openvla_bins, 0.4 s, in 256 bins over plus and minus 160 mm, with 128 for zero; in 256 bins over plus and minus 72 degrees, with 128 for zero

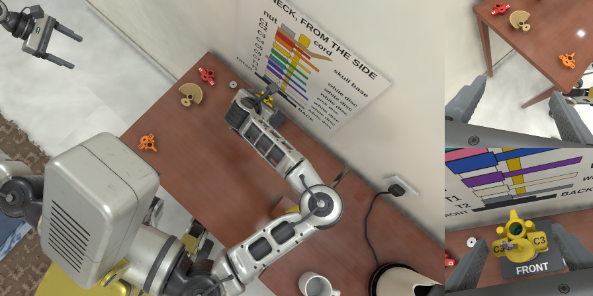R 123 -141 979, 39 -28 88, 77 62 -14, 80. L -440 -285 960, 67 28 69, -17 96 -23, 80. Base. Camera 1117, 0 -23 -97

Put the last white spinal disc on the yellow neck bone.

116 142 98 128 128 126 185 128 128 128 128 128 128 185 128 128 128
